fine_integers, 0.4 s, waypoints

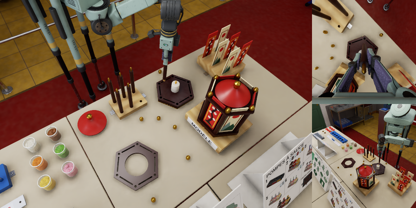R 668 -42 209, 0 -1 -100, -35 94 -1, 16. Base. Camera 1018 -648 902, -30 46 -84, 82 57 2
66814,-4185,20929,5531,-30894,98,1609,0,0,0

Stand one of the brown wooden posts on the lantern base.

75043,3783,20851,5545,-30923,-4,0,2,0,0
